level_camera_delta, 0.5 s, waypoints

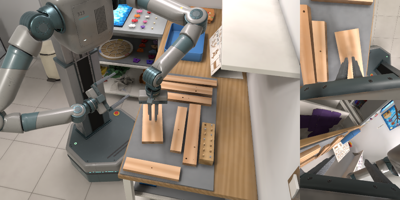R -161 868 971, 69 0 73, -51 -71 49, 120. L 6 956 835, 0 100 0, -100 0 1, 15. Base. Camera 1818, -1 71 71, 100 1 0

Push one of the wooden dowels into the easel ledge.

R500500500500500500500 L497520500500500500500 B500500500
